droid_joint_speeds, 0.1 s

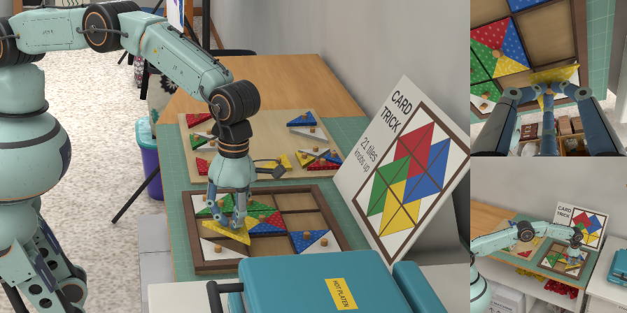R joints 50 65 41 4 71 84, 441 -531 71, -1 0 -100, -70 -71 0, 8, tips 0 -11 146, 11 6 146, -10 5 146. Torso joints 307. Base. Camera 242 -1875 842, 14 90 -42, 99 -14 2

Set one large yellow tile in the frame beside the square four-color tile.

[0.01, 0.12, -0.13, 0.00, 0.01, -0.01, 1.00, 0.000, 0.000, 0.000, 0.000, 0.000, 0.000, 0.000, 0.000, 0.000, 0.000, 0.000, 0.000, 0.00]
